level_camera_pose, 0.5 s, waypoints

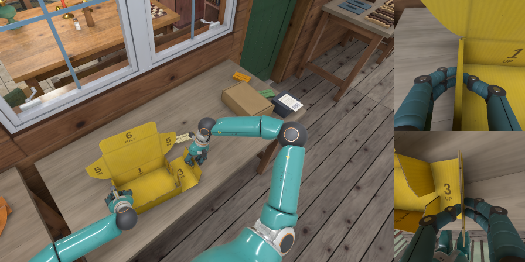R 19 934 549, -21 97 -12, 85 25 47, 0, tips 0 -1 142, 12 15 146, -12 15 145. L -284 958 411, -38 67 64, 86 1 51, 3, tips 0 10 143, 12 -10 144, -12 -10 145. Base. Camera 1006, 3 79 62, 100 -4 0
R505734387479597488585525547000t500500500i500500500m500500500 L429740353462567564586501551003t500500500i500500500m500500500 B500500500

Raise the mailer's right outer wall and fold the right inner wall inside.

R499722384493600504587504549000t500506497i500492498m500493498 L429740353462567564586500551000t500480488i500514494m500512496
